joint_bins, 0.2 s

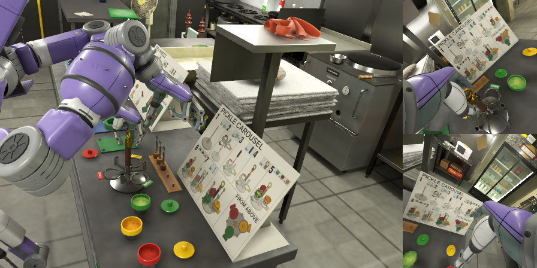R joints 123 46 -62 99 -108 100 -133, 540 -196 364, 0 0 -100, 100 0 0, 96, tips 15 -12 123, 23 106 124, 6 106 125, -10 40 66. L joints 129 33 -103 131 61 -86 104, 434 45 166, -1 -1 -100, -100 -6 1, 30, tips 15 -24 124, 24 -69 125, 7 -69 125, -10 -40 66. Torso joints 452. Base. Camera 454 -907 748, 19 85 -49, 98 -16 11

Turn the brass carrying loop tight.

127 128 128 129 128 127 128 255 128 128 128 128 128 128 128 128 128 128 128 128 129 97 127 105 159 87 204 79 128 128 128 128 128 128 128 128 128 128 128 128 129 128 128 128
